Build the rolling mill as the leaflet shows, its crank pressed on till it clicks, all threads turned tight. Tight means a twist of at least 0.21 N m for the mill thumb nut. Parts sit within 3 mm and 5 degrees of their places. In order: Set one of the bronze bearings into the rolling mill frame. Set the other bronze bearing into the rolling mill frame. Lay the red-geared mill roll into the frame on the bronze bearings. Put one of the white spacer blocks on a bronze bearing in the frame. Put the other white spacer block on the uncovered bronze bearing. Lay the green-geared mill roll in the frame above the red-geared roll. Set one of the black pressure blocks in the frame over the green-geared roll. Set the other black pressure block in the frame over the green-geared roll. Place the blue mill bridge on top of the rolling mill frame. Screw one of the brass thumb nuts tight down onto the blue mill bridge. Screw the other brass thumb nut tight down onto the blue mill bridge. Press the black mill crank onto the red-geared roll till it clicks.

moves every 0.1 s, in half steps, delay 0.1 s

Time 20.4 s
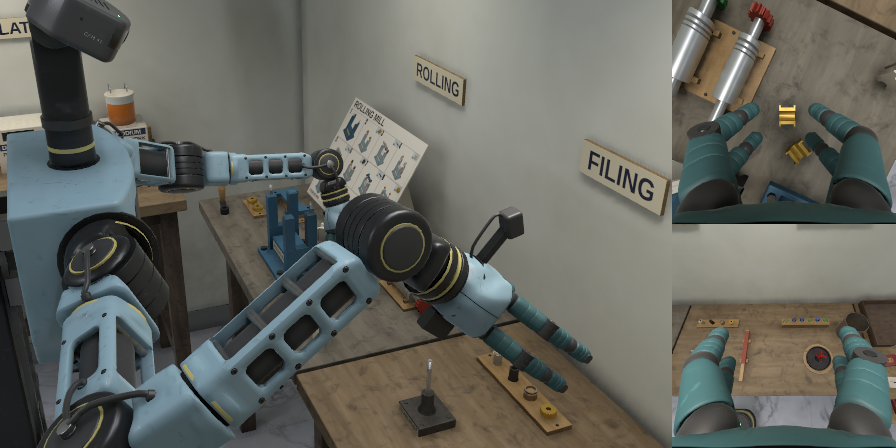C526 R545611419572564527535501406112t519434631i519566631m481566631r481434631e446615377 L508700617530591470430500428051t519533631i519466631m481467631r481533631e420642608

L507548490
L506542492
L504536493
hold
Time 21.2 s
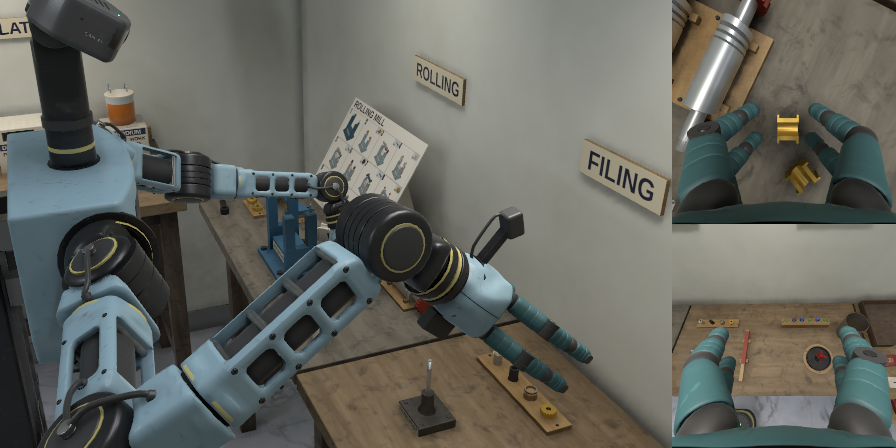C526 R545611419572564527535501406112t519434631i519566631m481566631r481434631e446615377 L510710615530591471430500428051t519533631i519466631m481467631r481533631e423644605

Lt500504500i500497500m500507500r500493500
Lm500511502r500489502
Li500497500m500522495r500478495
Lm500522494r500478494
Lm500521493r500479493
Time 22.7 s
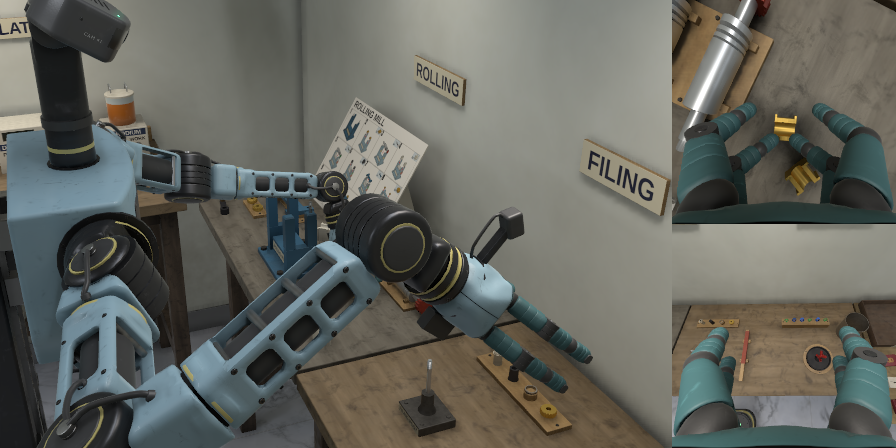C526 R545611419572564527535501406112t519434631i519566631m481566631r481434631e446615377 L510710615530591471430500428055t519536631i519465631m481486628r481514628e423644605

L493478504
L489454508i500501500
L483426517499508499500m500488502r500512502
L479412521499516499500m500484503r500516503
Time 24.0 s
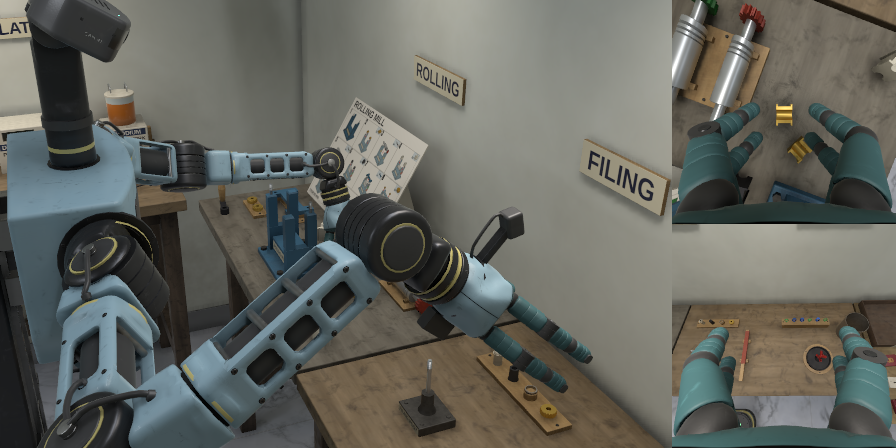C526 R545611419572564527535501406112t519434631i519566631m481566631r481434631e446615377 L507698618528590468424500434050t519533631i519467631m481467631r481532631e420640609

L504546490
L506550489501498501500
L506548489
L504546490
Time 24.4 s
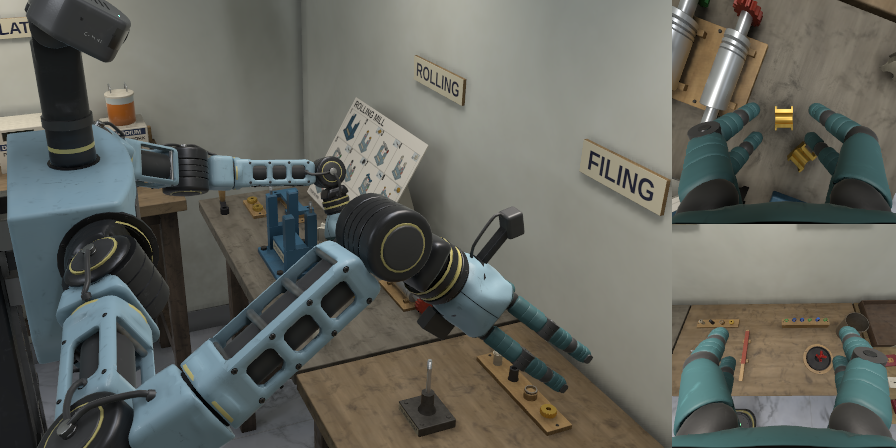C526 R545611419572564527535501406112t519434631i519566631m481566631r481434631e446615377 L508705616528591468425500434050t519533631i519467631m481467631r481532631e423642607

L504540490
L501534493
L501524496
hold
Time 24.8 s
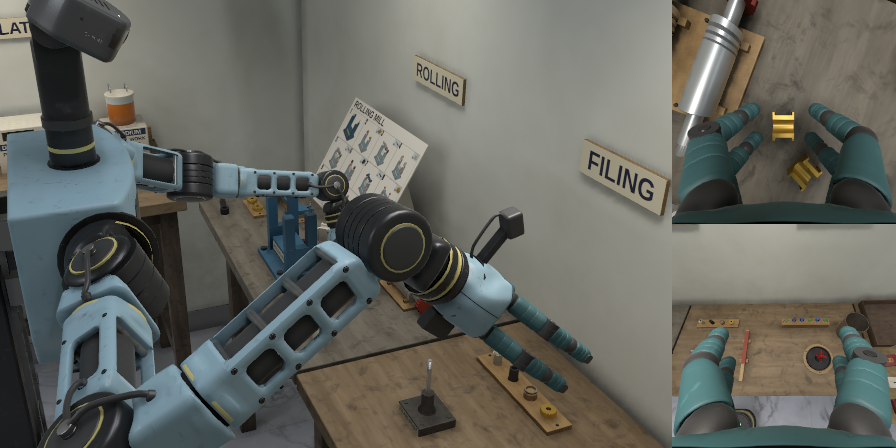C526 R545611419572564527535501406112t519434631i519566631m481566631r481434631e446615377 L509712615528591468425500434050t519533631i519467631m481467631r481532631e425644604

L499504499
hold
hold
hold
Lt500504500i500496500m500515500r500486500
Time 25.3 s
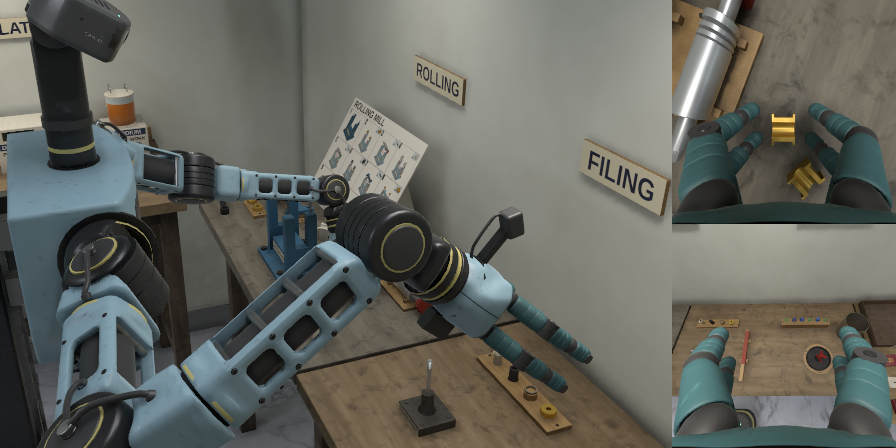C526 R545611419572564527535501406112t519434631i519566631m481566631r481434631e446615377 L509713615528591469425500434050t519533631i519467631m481467631r481532631e425644604

Lm500520497r500480496
Lm500522495r500478495
Lm500521493r500479493
Lm500521492r500479492
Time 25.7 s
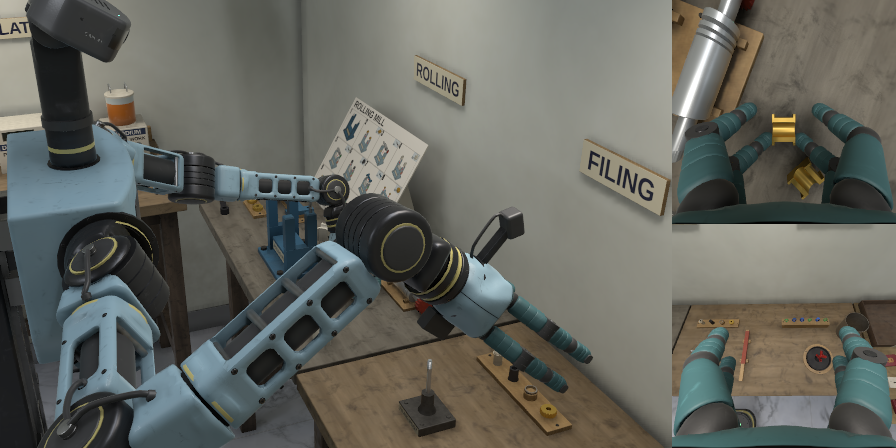C526 R545611419572564527535501406112t519434631i519566631m481566631r481434631e446615377 L510713615528591469425500434058t519537631i519463631m481481630r481518630e425644604

Lm500521492
hold
Lr500480491
hold
Lm500520491
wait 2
L497474500499496499500
L496448501499488499500
L491412506500472497500
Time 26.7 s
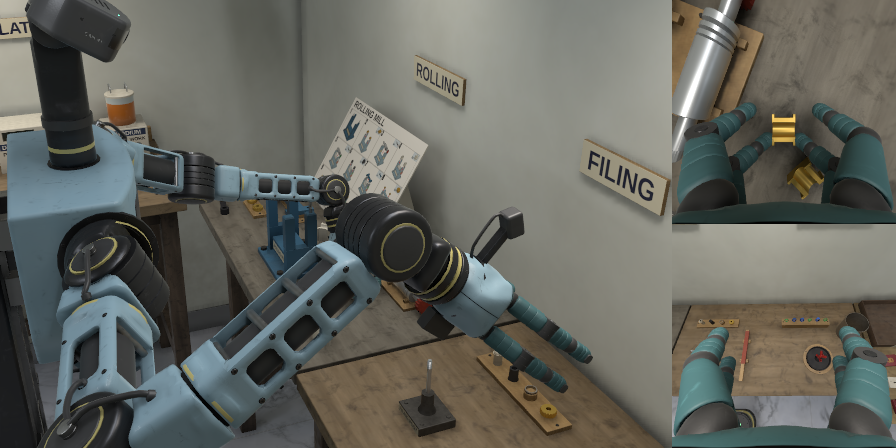C526 R545611419572564527535501406112t519434631i519566631m481566631r481434631e446615377 L510711615528591469426500433058t519537631i519463631m481481630r481518630e424644605

L483386508499456496500e425484549
L473368515499442496500
L460362522497434494500
L450362532497430494500
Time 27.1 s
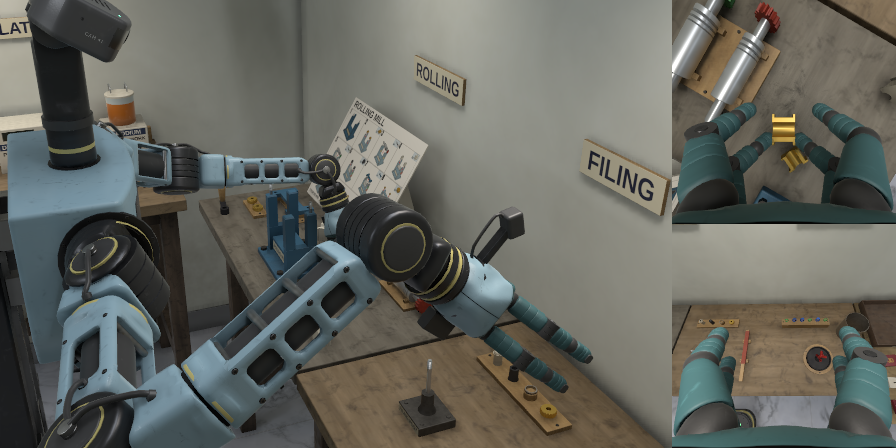C526 R545611419572564527535501406112t519434631i519566631m481566631r481434631e446615377 L508694617536590476443501418058t519537631i519463631m481481630r481518630e411640613

L439366541497428494500
L428376549497428494500
L418384556497428494500
L408396563497428494500
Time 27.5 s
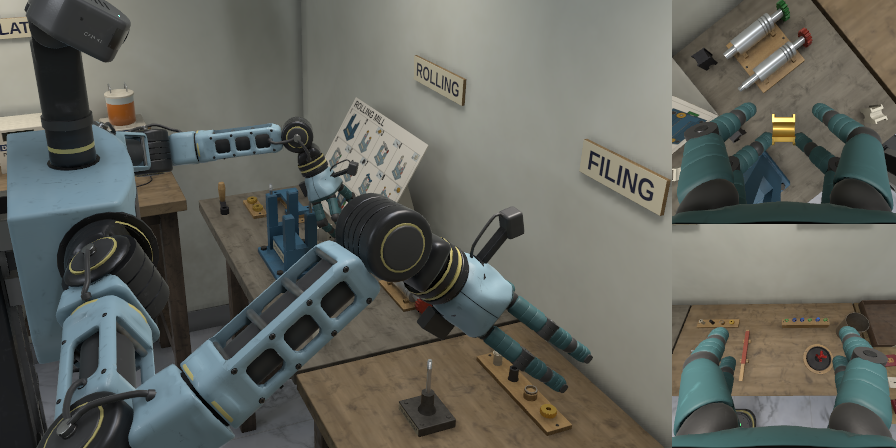C526 R545611419572564527535501406112t519434631i519566631m481566631r481434631e446615377 L499674623545589492478502402058t519537631i519463631m481481630r481518630e396631620

L402412569497428494500
L401444570497430494500
L408478566497436497500
L431512549497450497500
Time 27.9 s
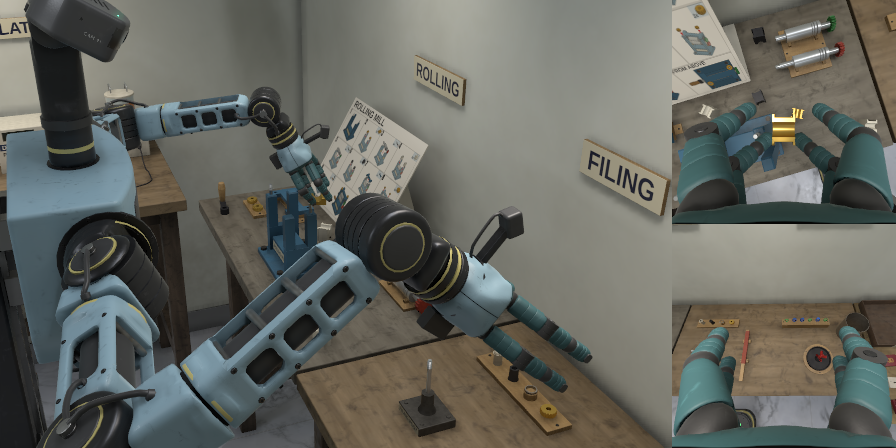C526 R545611419572564527535501406112t519434631i519566631m481566631r481434631e446615377 L484662634548587509516501401058t519537631i519463631m481481630r481518630e380619622

L456532530499466499500
L479532513
L491520506
L496508501
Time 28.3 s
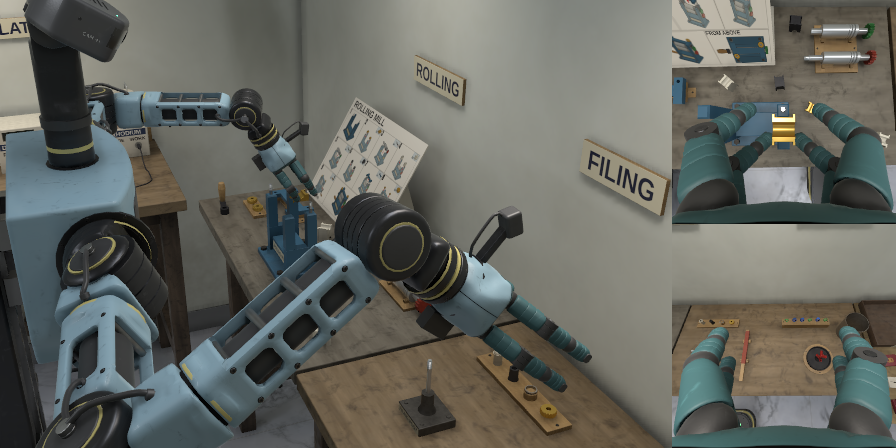C526 R545611419572564527535500406112t519434631i519566631m481566631r481434631e446615377 L477666639547587517534500406058t519537631i519463631m481481630r481518630e375615621

hold
hold
hold
hold
L497512497501500496500
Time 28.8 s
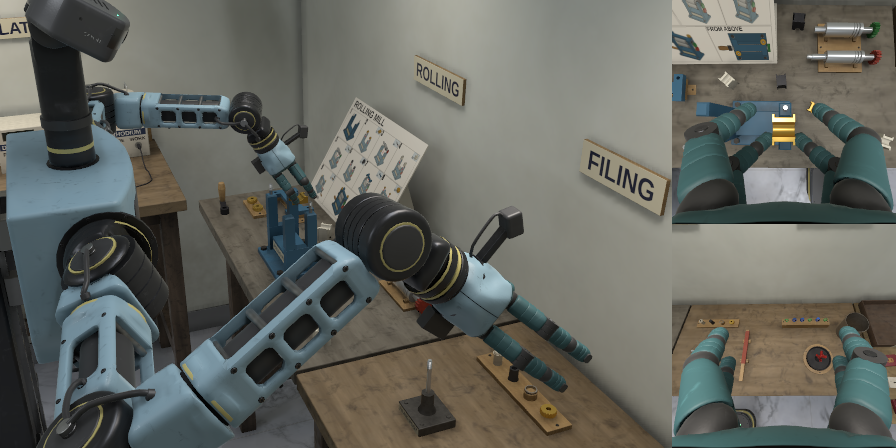C526 R545611419572564527535500406112t519434631i519566631m481566631r481434631e446615377 L477666639547587517535500406058t519537631i519463631m481481630r481518630e375615621

L497526494503500492500
L497536494504500490500
L499536496
L497534497
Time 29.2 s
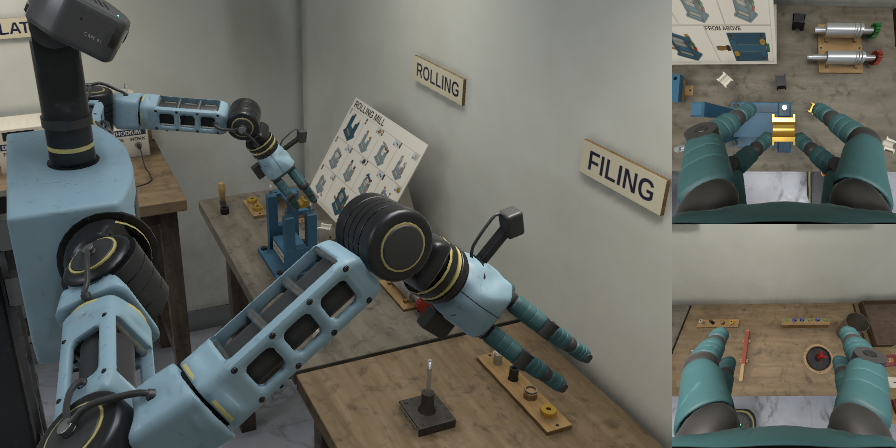C526 R545611419572564527535500406112t519434631i519566631m481566631r481434631e446615377 L477670639550585518535500406058t519537631i519463631m481481630r481518630e374614621

L499530499
L497534500
L499538499
L499550499
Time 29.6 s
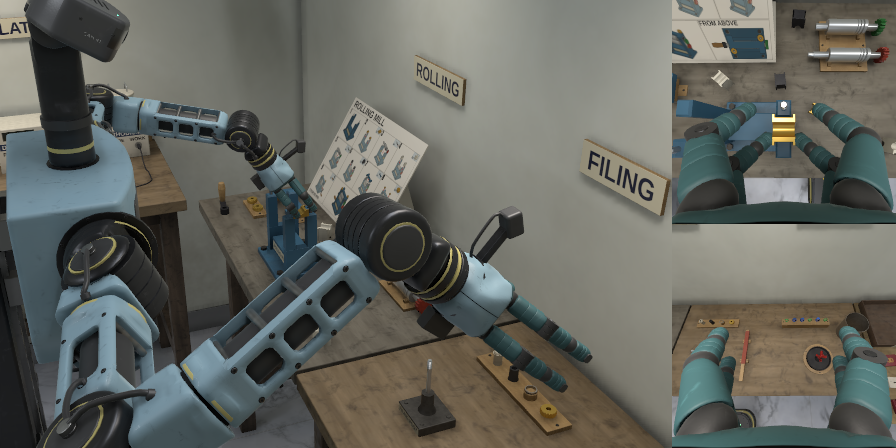C526 R545611419572564527535500406112t519434631i519566631m481566631r481434631e446615377 L477676639551584519535500406058t519537631i519463631m481481630r481518630e375615621

L499558499
L496566499
L497566500
L496562499
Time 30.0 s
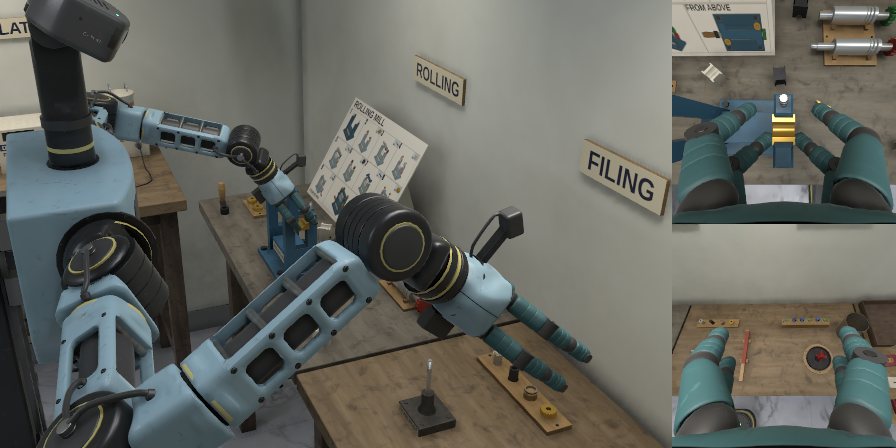C526 R545611419572564527535500406112t519434631i519566631m481566631r481434631e446615377 L477685639551584519535500406058t519537631i519463631m481481630r481518630e376619621

L499552499
L497534500
hold
hold
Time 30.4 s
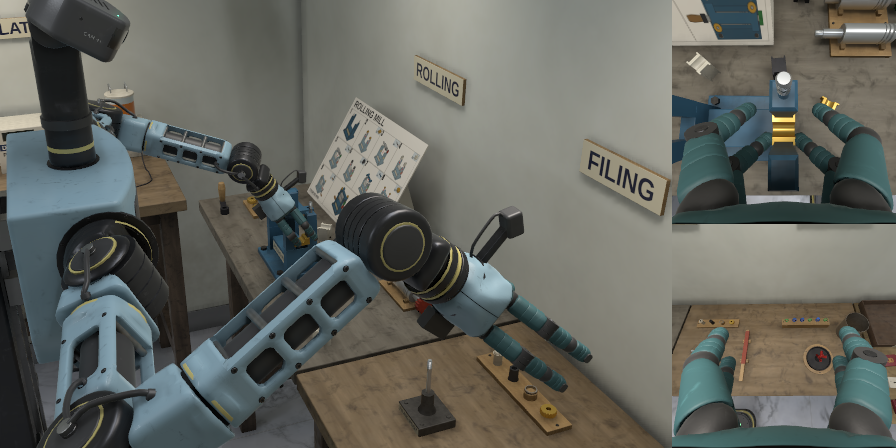C526 R545611419572564527535500406112t519434631i519566631m481566631r481434631e446615377 L477693639551584519535500406058t519537631i519463631m481481630r481518630e377622621

hold
hold
hold
Rt500512500i500488500m500488500r500512500 L499498499t500495500i500505500m500498501r500504502
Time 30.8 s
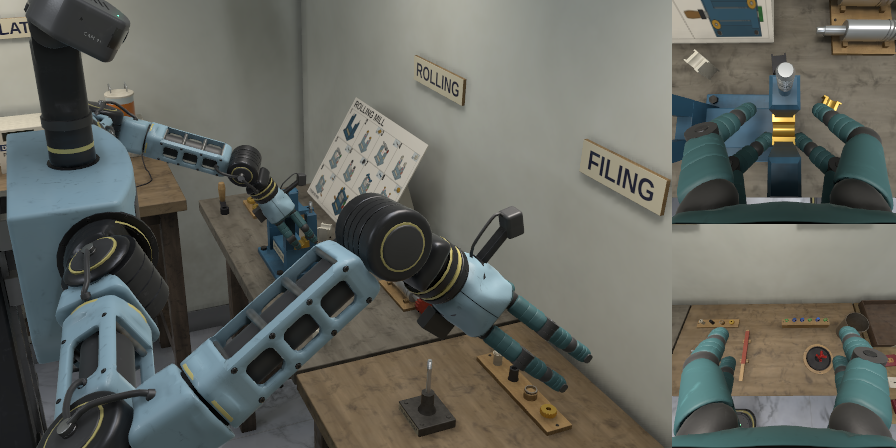C526 R545611419572564527535500406112t519434631i519566631m481566631r481434631e446615377 L477693639551584519535500406058t519537631i519463631m481481630r481518630e377622621

hold
Rt500511500i500489500m500489500r500511500 Lt500495500m500498501r500503501
Rt500510499i500490499m500490499r500510499 Li500503500m500489500r500511500
Rt500511500i500489500m500489500r500511500 Lm500489500r500510500
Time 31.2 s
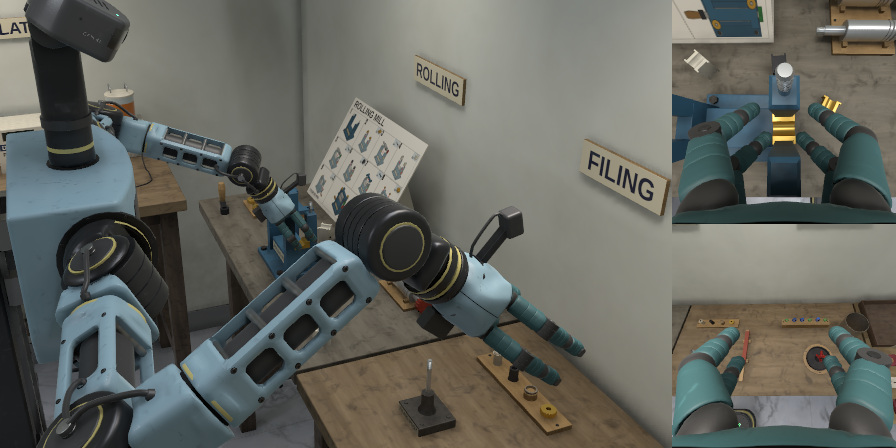C526 R545611419572564527535500406089t519448631i519553631m481553631r481447631e446615377 L477693639551584519535500406048t519532631i519468631m481478631r481523631e377623621

Rt500511500i500489500m500489500r500511500 Lm500491500r500508500
Rt500512500i500489500m500489500r500511500
Rt500512500i500489500m500489500r500511500
Rt500504500i500490500m500490500r500510500
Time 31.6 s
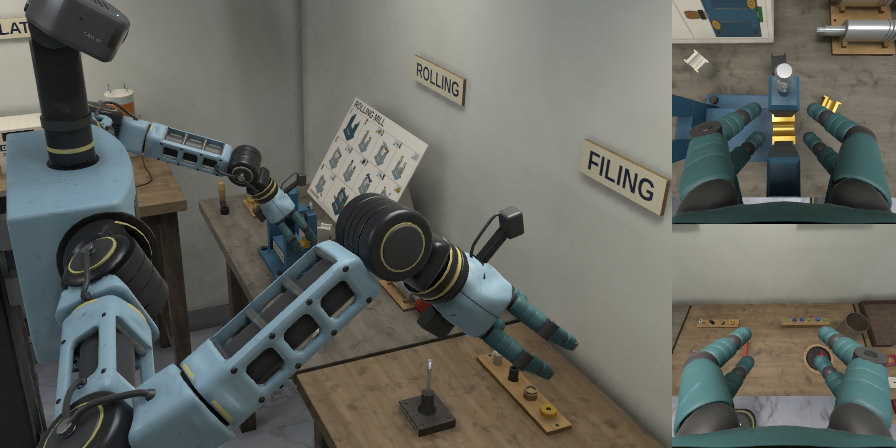C526 R545611419572564527535500406062t519462631i519540631m481540631r481460631e446615377 L477693639551584519535500406047t519532631i519468631m481469631r481531631e377623621

Rt500505500i500496500m500496500r500504500
Ri500496500m500496500r500504500
Rt500510498i500487498m500487498r500513498
Rt500501500i500498500m500498500r500502500
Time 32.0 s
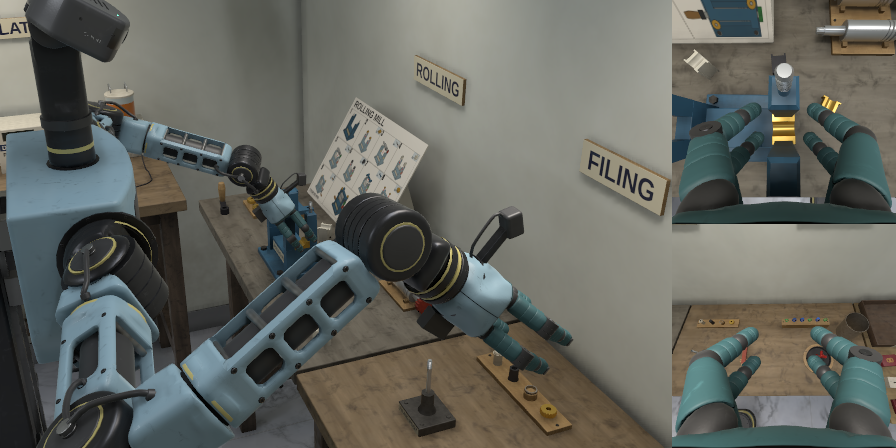C526 R545611419572564527535500406049t519468631i519533631m481533631r481467631e446615377 L477693639551584519535500406047t519532631i519469631m481469631r481531631e377623621

hold
Ri500504500m500504500r500496500
Ri500502500m500502500r500498500
R497494500 L497486500
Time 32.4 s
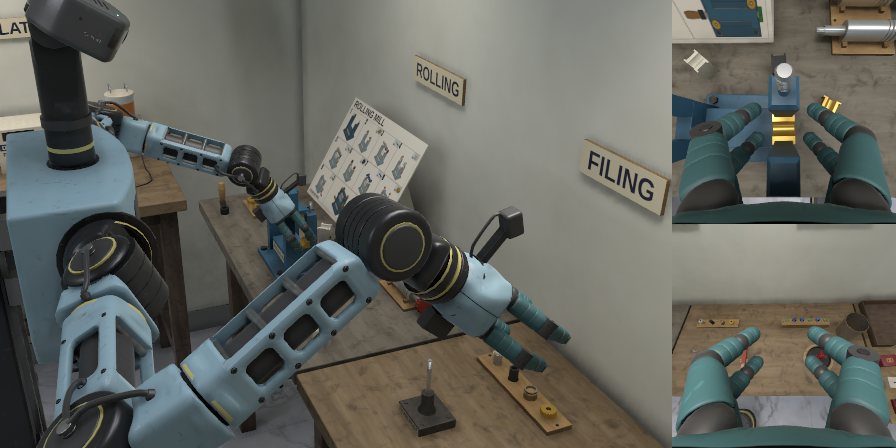C526 R545611419572564527535500406050t519467631i519533631m481533631r481467631e446615377 L477693639551584519535500406047t519532631i519469631m481469631r481531631e377623621

R497482500 L499462499
R497474500 L499430499
R497470500 L497400500
R499474499 L497384494500504497500
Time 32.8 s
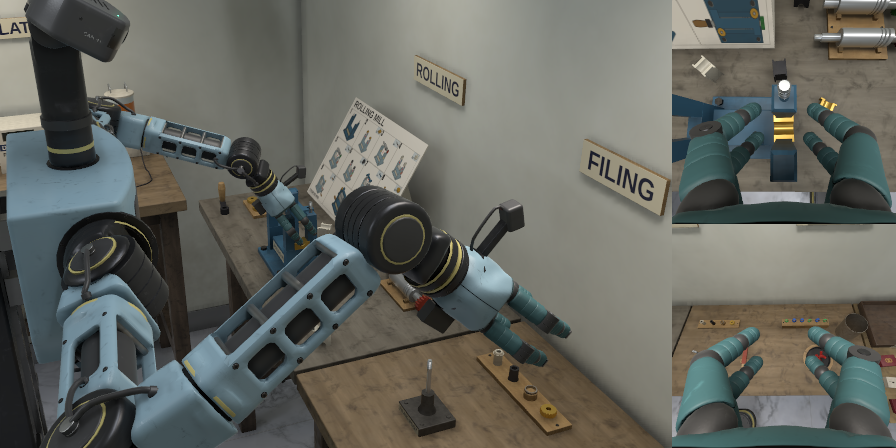C526 R545608419572564527535500406050t519467631i519533631m481533631r481467631e447614377 L477685639551584519535500406047t519532631i519469631m481469631r481531631e376619621

L497380486501512493500
L494388466503524486500
R497496500 L495400438502536479500
L492414412503544475500
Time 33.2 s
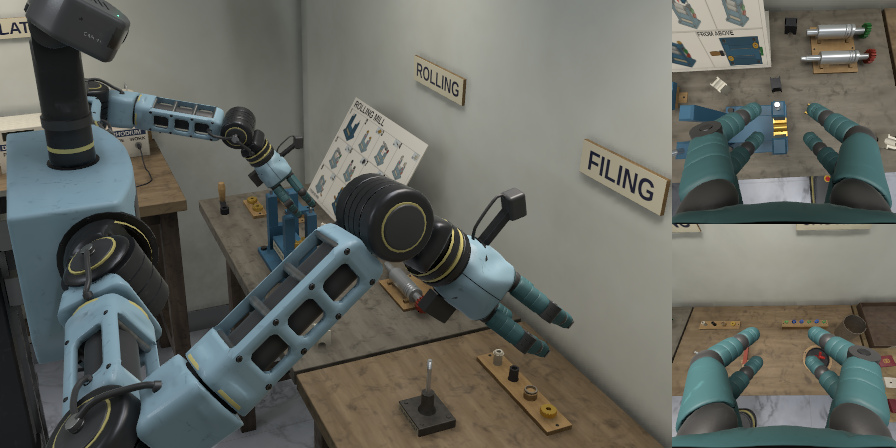C526 R545606419572564527535500406050t519467631i519533631m481533631r481467631e448614377 L477667635557581515526500403047t519532631i519469631m481469631r481531631e371608620

L491428391502548473500
L489438384500548472500
L491448383500548472500
L492456398500542475500
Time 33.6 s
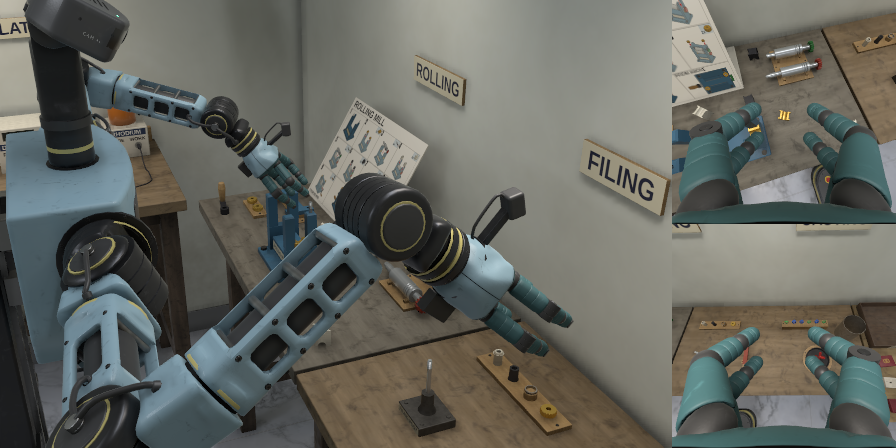C526 R545606419572564527535500406050t519467631i519533631m481533631r481467631e448613377 L476656618570572500501499400047t519532631i519469631m481469631r481531631e364597616

R497498500 L493464417502534479500
L496474442500524486500
L497484466500514492500
hold
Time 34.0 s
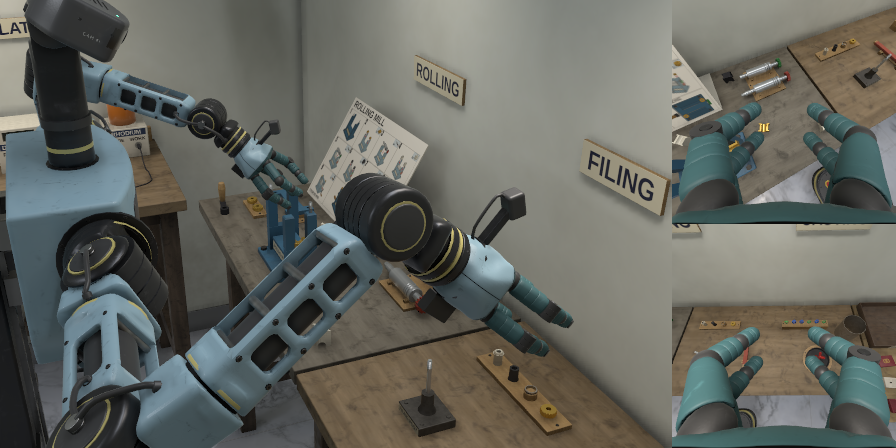C526 R545606419572564527535501406050t519467631i519533631m481533631r481467631e448613377 L476652606575565489486500401047t519532631i519469631m481469631r481531631e361594614

hold
hold
hold
hold
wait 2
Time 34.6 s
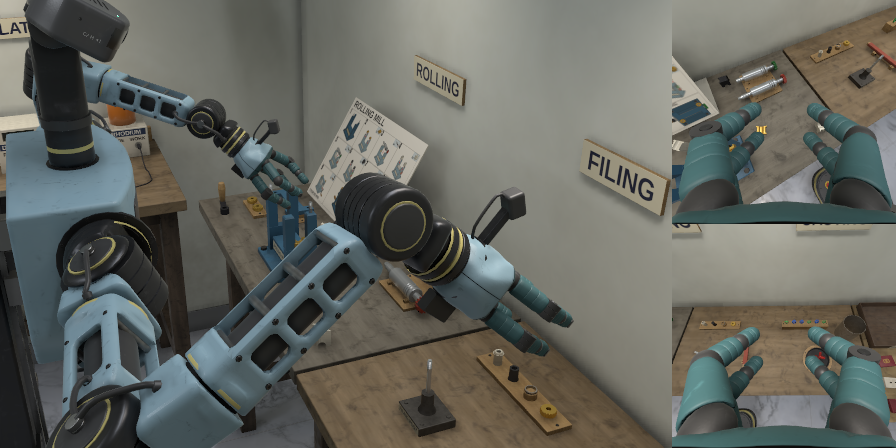C526 R545606419572564527535501406050t519467631i519533631m481533631r481467631e448613377 L476651606575565488484500401047t519532631i519469631m481469631r481531631e361594614

B500504501
B501510503
B502518505
B503526507
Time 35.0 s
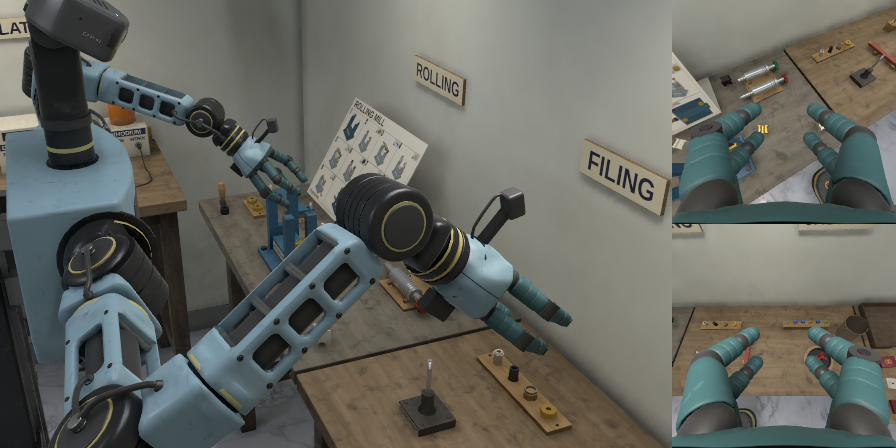C526 R545606422571564528536501407050t519467631i519533631m481533631r481467631e448613381 L474651609575565489485501401047t519532631i519469631m481469631r481531631e359594617

B504534509
B505541511
B505547512
B505552514
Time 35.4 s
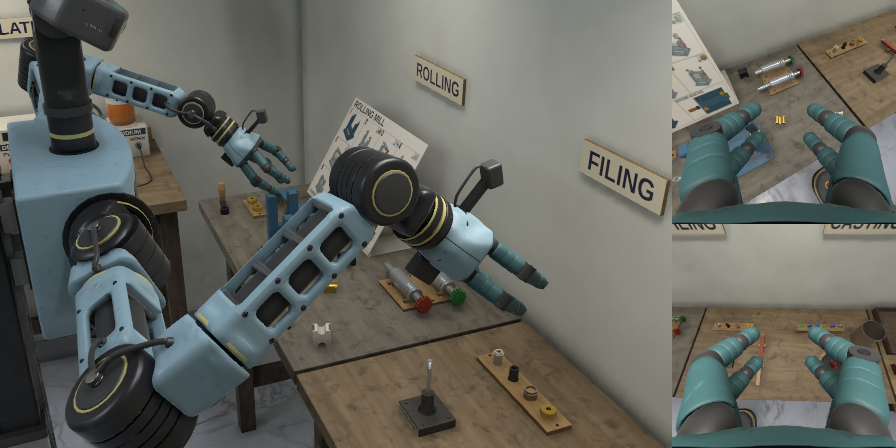C526 R543606444570564530539501408050t519467631i519533631m481533631r481467631e448613399 L467651628576565491488500401047t519532631i519469631m481469631r481531631e351594632

B506557515
B506561517
B507565518
B507568519
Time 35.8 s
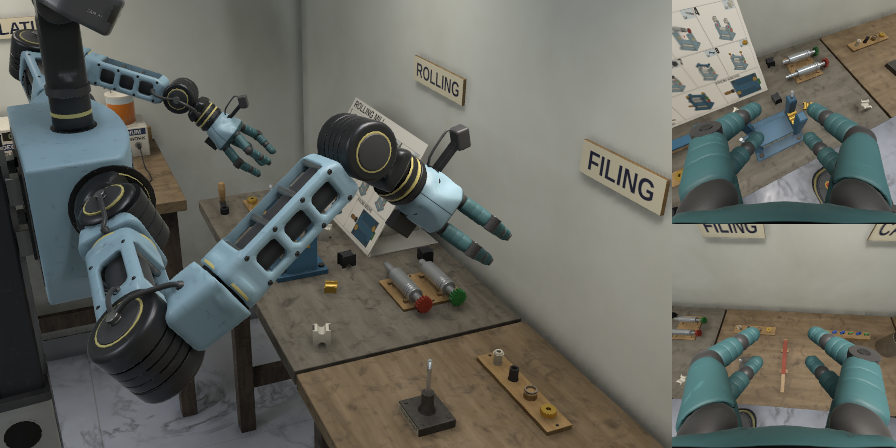C526 R538606475569564533543501410050t519467631i519533631m481533631r481467631e445613426 L453651655576565495493500400047t519532631i519469631m481469631r481531631e338594654

B507571519
B507572519
B507571519
B507570519
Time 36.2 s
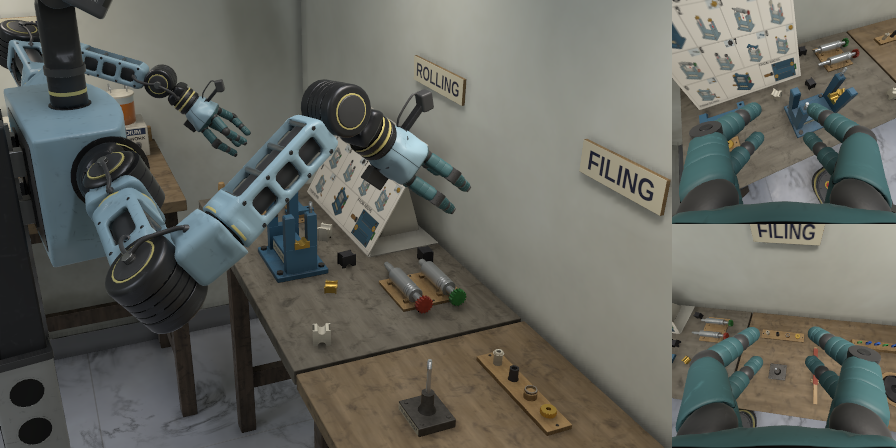C526 R531606512567564537548500412050t519467631i519533631m481533631r481467631e441614457 L436651688576565499498500400047t519532631i519469631m481469631r481531631e321594679

B507569519
B507567518
B506564517
B506560516
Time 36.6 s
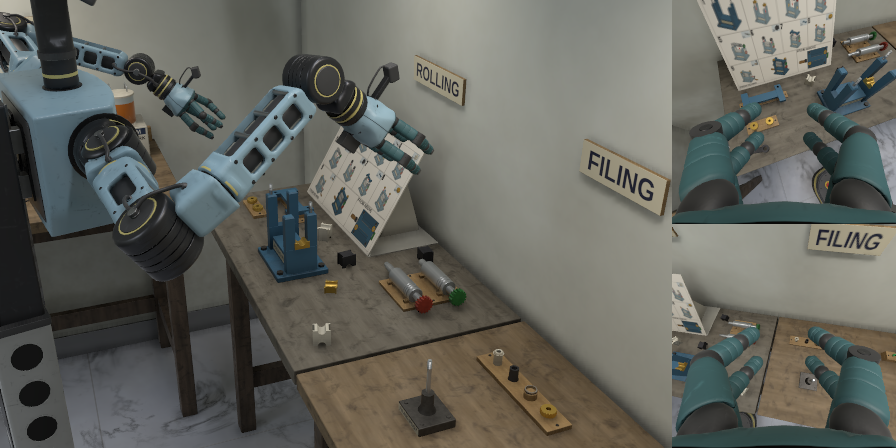C526 R522606547565564540553500415050t519467631i519533631m481533631r481467631e435614487 L418651717576565503504500400047t519532631i519469631m481469631r481531631e304594702

B506556515
B505550514
B504544512
B504537510
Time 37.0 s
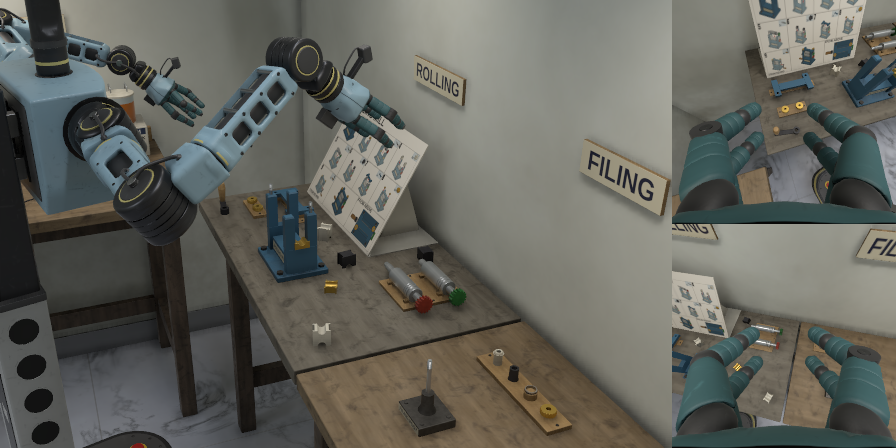C526 R514606573563564543556500417050t519467631i519533631m481533631r481467631e430614509 L403652739576565506508500400047t519532631i519469631m481469631r481531631e290594719

B504530508
B503523506
B502515504
B501508502
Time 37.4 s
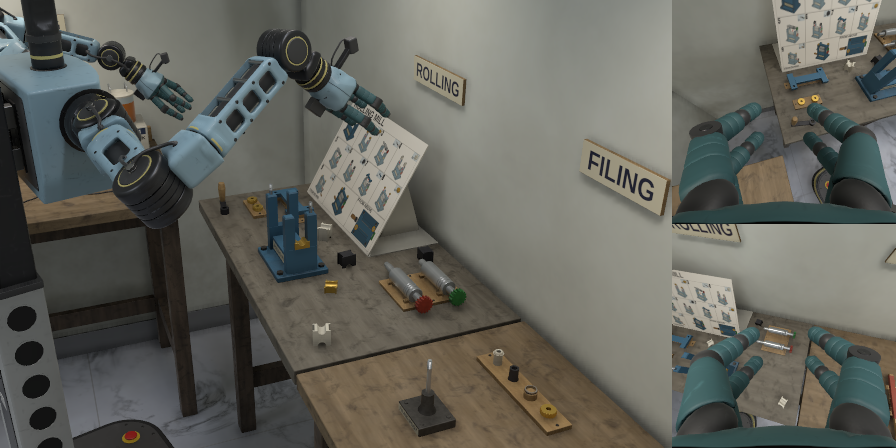C526 R510606585563564544558500418050t519467631i519533631m481533631r481467631e427614520 L396651749576564507510500400047t519532631i519469631m481469631r481531631e283594727

hold
hold
hold
hold
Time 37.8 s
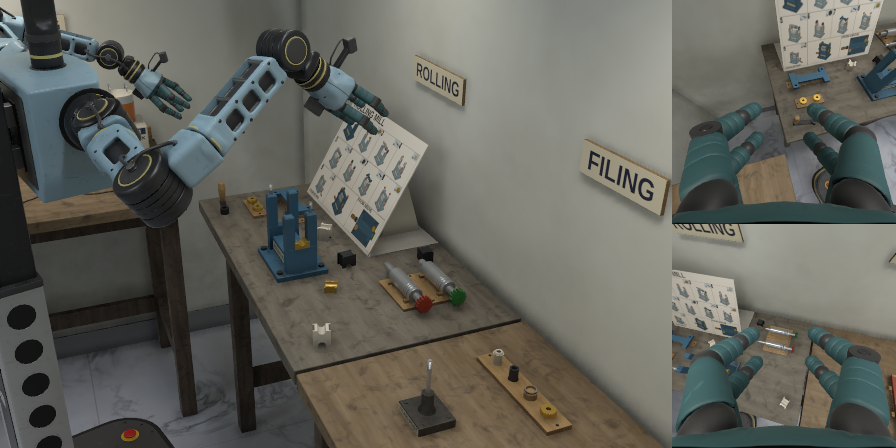C526 R510606585562564544558501418050t519467631i519533631m481533631r481467631e427613521 L396651749576565508510500400047t519532631i519469631m481469631r481531631e283594728

hold
hold
hold
hold
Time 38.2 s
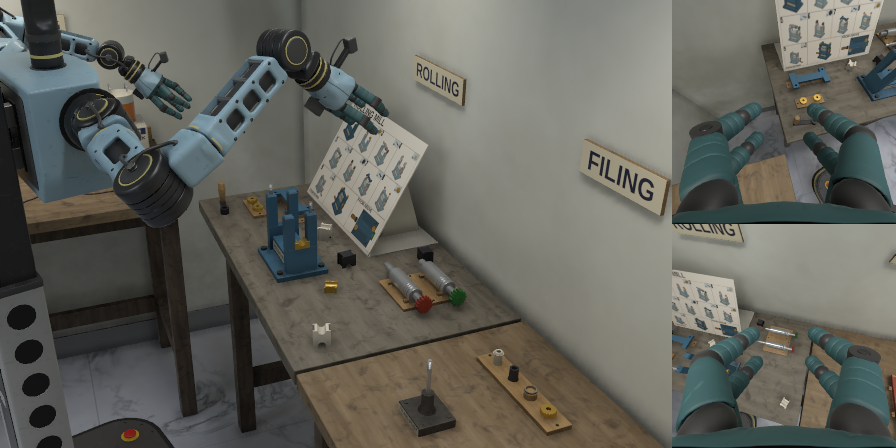C526 R510606585562564544558500418050t519467631i519533631m481533631r481467631e427613521 L396651749576565508510500400047t519532631i519469631m481469631r481531631e283594728

hold
hold
hold
R494510503516512510500
R491524506532526521500
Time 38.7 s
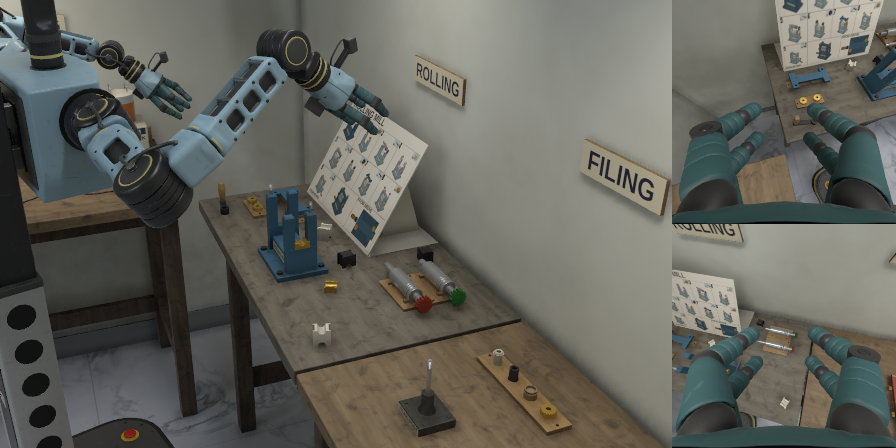C526 R510606585562564545557502418050t519467631i519533631m481533631r481467631e427614521 L396651749576565508510500400047t519532631i519469631m481469631r481531631e283594728

R490536507548538534500
R489542508554544540500
R490546510558546544500
R489548511558548547500
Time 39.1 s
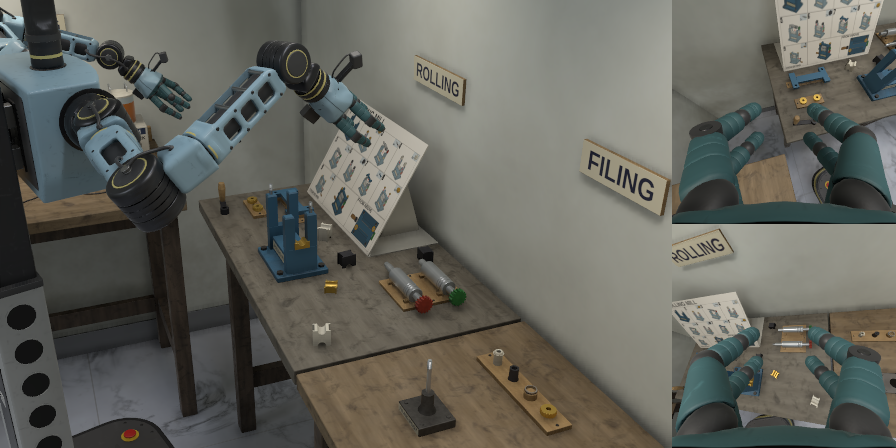C526 R509612587560564548535534413050t519467631i519533631m481533631r481467631e424615519 L396651749576565508510500400047t519532631i519469631m481469631r481531631e283594728

R487548510559548548500e476514490
R487550510558548550500e477516491
R487548510558548550500e477516491
R487548510558548553500e483512494
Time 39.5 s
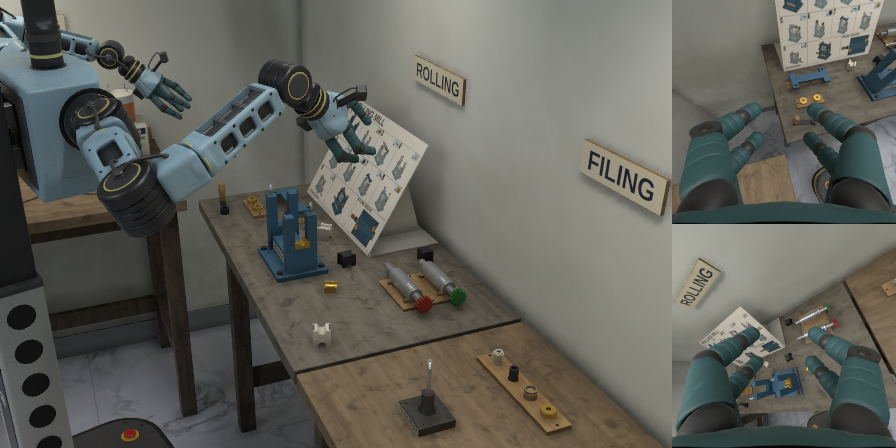C526 R507620589557563553500565424050t519467631i519533631m481533631r481467631e420617518 L396651749576565508510500400047t519532631i519469631m481469631r481531631e283593728

R487548510556548554500
R487548510555548555500
R486548511555546555500
R487548510554546557500
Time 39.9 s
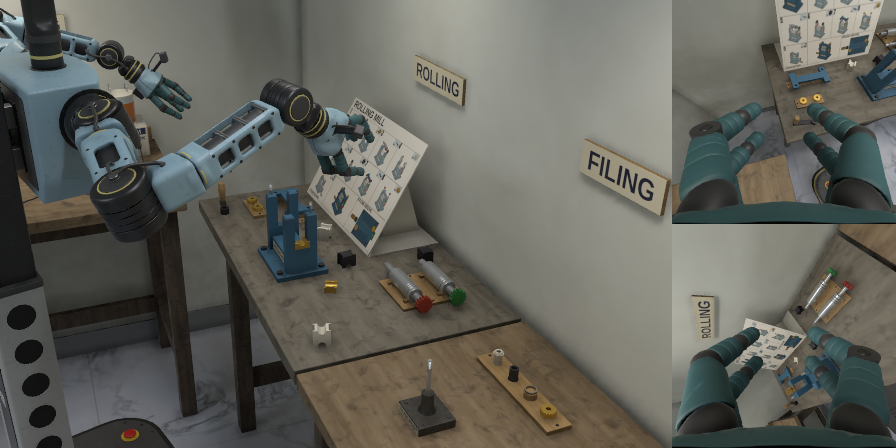C526 R506628591553562558462579451050t519467631i519533631m481533631r481467631e418618517 L396651749576565508510500400047t519532631i519469631m481469631r481531631e283594728

R487550510552546558500
R487548510549548558500e489506497
R487550510549546558500
R487548510548546560500
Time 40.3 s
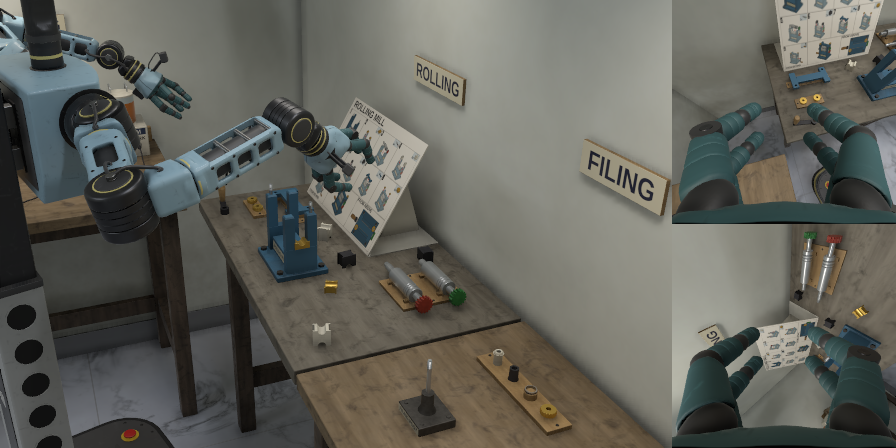C526 R504635593549561562430570486050t519467631i519533631m481533631r481467631e415619516 L396651749576565508510500400047t519532631i519469631m481469631r481531631e283594728

R487550510548546562500
R487548510546546564500
R489548511546546564500e496504499
R487548510546546564500
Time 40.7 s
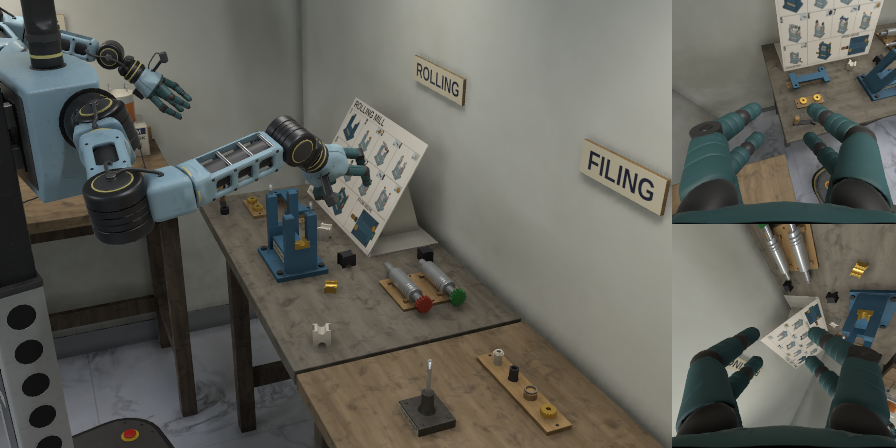C526 R502643595545560566412542521050t519467631i519533631m481533631r481467631e414618516 L396651749576565508510500400047t519532631i519469631m481469631r481531631e283594728

R487548510545546565500
R487548510542544565500
R489548511541544567500
R489548511539544568500
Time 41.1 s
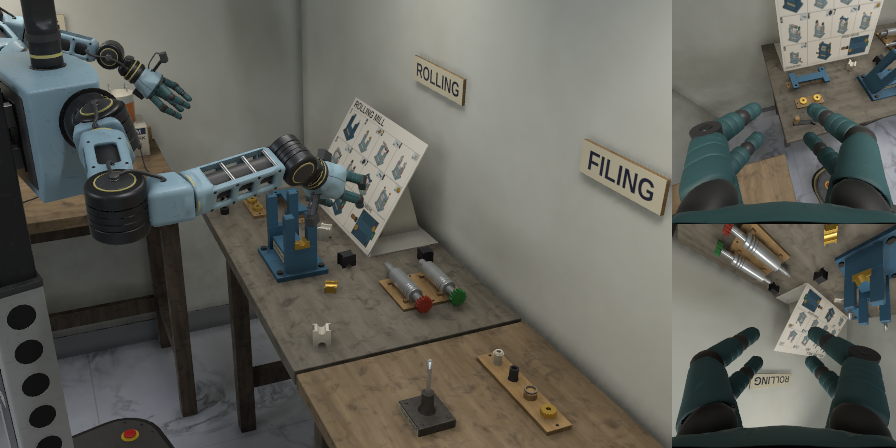C526 R501651596540559570412503548050t519467631i519533631m481533631r481467631e414618516 L396651749576565508510500400047t519532631i519469631m481469631r481531631e283594728

R489548511539544568500
R489548511538544569500e513498504
R489550511536544571500e513502504
R489550511536542571500
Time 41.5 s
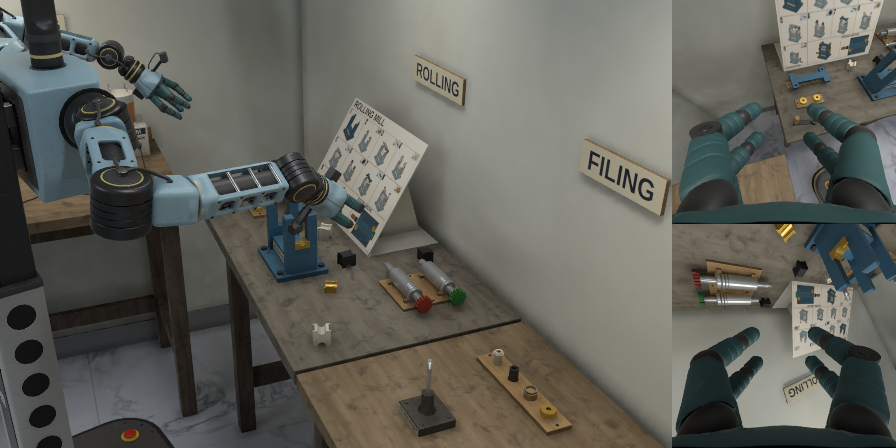C526 R499659599536558573433461563050t519467631i519533631m481533631r481467631e416617516 L396651749576565508510500400047t519532631i519469631m481469631r481531631e283594728

R489548511535542572500
R490548510532542572500
R489548511531542574500
R489548511531542574500
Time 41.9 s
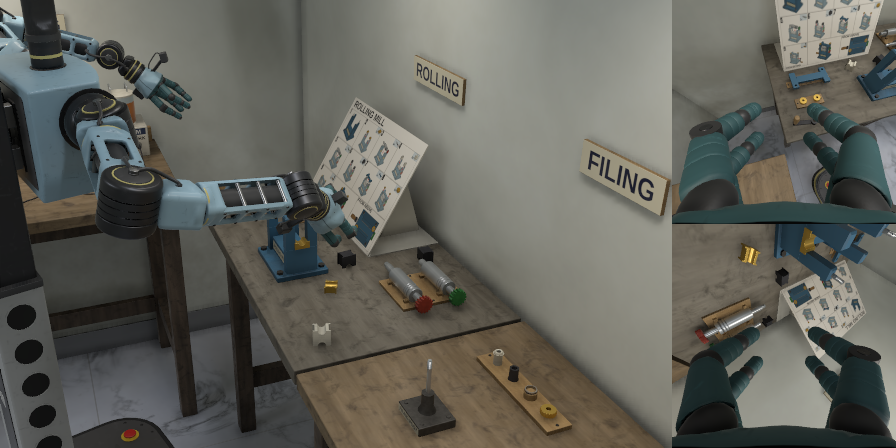C526 R498666600530557577470430564050t519467631i519533631m481533631r481467631e419617517 L396651749576565508510500400047t519532631i519469631m481469631r481531631e283594728

R489550511529542575500
R489548511528542574500
R490548513527542575500
R490548513524542575500
